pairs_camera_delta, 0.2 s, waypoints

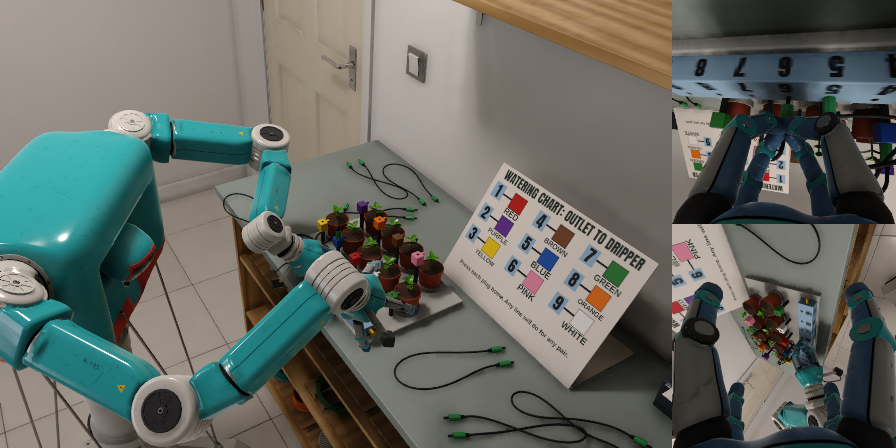R 63 141 1088, 29 27 92, -94 -9 33, 126, tips 0 -73 123, 72 0 123, 0 72 123, -72 0 123. L 1 113 1411, 70 45 55, -69 20 70, 1, tips 0 6 120, 5 0 119, 0 -8 121, -10 0 121. Base. Camera 1003, 0 -81 -59

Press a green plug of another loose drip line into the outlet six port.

R: position x=+0 y=+0 z=+0 thumb thumb_x=+0 thumb_y=+0 thumb_z=+0 index index_x=+0 index_y=+0 index_z=+0 middle middle_x=+0 middle_y=+0 middle_z=+0 ring ring_x=+0 ring_y=+0 ring_z=+0 | L: position x=+1 y=+4 z=+3 rotation rx=+0.1 ry=+0.0 rz=+0.0 grip=-1 thumb thumb_x=+0 thumb_y=-8 thumb_z=-5 index index_x=-13 index_y=+0 index_z=-8 middle middle_x=+0 middle_y=+17 middle_z=-11 ring ring_x=+18 ring_y=+0 ring_z=-11 | base forward=+0 left=+0 turn_left=+0.0
